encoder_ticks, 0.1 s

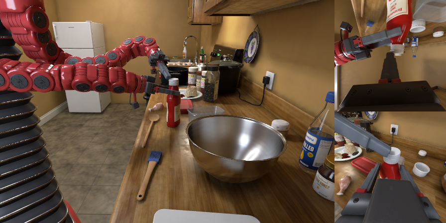R joints -38 23 -12 4 32 -6 -42, 513 559 153, 28 92 -29, 96 -29 0, 57. L joints 119 14 -36 16 22 -40 -62, 491 549 216, 85 -33 -42, 31 94 -11, 0. Torso joints 737. Camera 1067 -11 374, -67 65 -37, 70 72 0
1619,2314,1915,2094,2416,1974,1565,57,3407,2207,1637,2226,2296,1598,1343,0,737

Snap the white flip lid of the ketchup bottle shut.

1614,2317,1917,2090,2422,1975,1563,53,3405,2208,1641,2222,2293,1601,1336,0,737
